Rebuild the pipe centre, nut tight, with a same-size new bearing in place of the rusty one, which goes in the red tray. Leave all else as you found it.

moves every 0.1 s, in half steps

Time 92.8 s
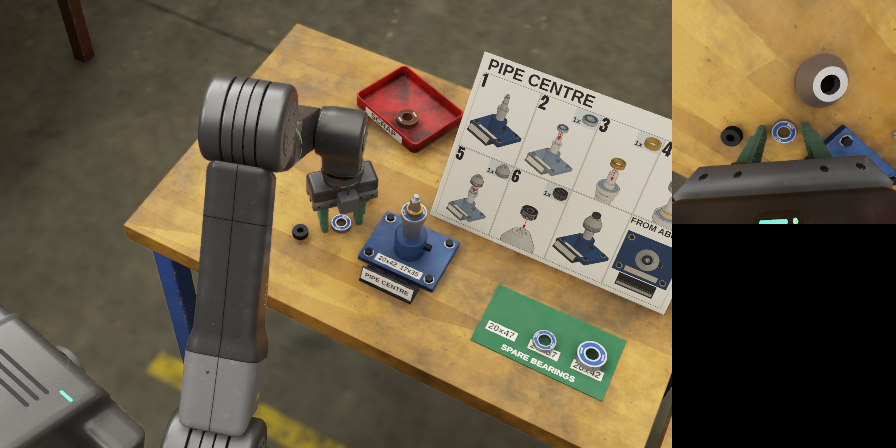C554 R504816481500600500596500528050e476690424

R499498498502500499460
R500498497500500500466
hold
hold
hold
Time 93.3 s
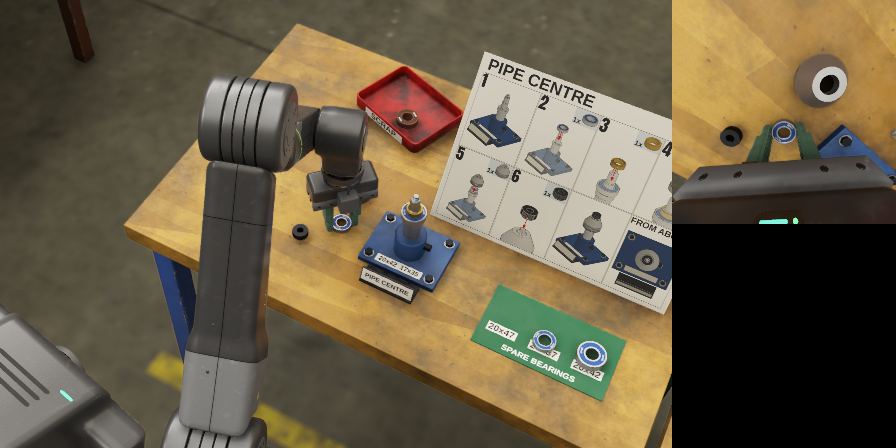C554 R504816481500600500596500528034e476690424

R499470498
R499438498
R502416496
R506406495
R512402493
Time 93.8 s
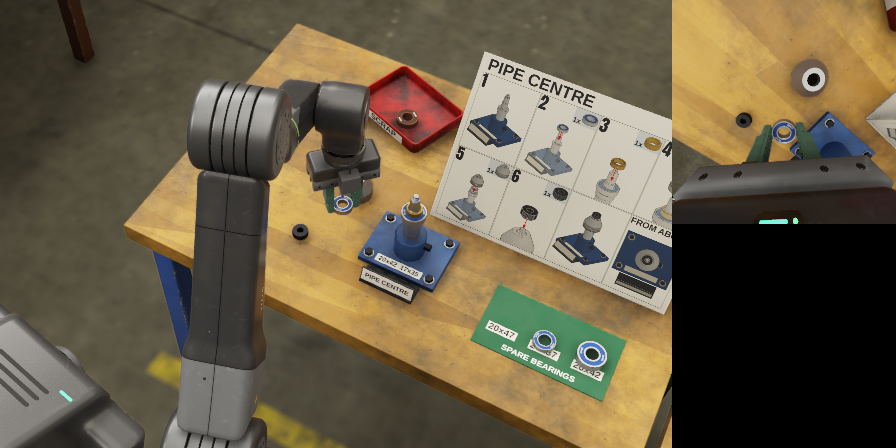C554 R504803481500600500596500528034e474684415

R520404489
R530408483
R543416477
R558432470
R572446465
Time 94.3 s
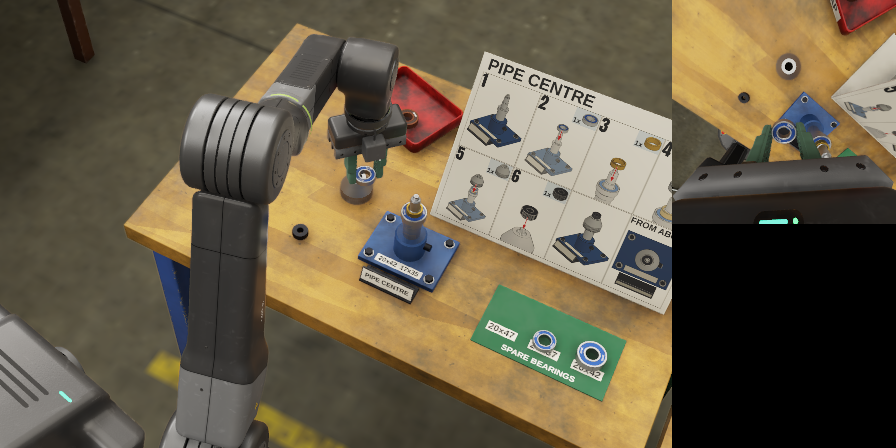C554 R515777476500600500596500528034e476677403

R578466459
R578484459
R561504468
R539516478
R517518489
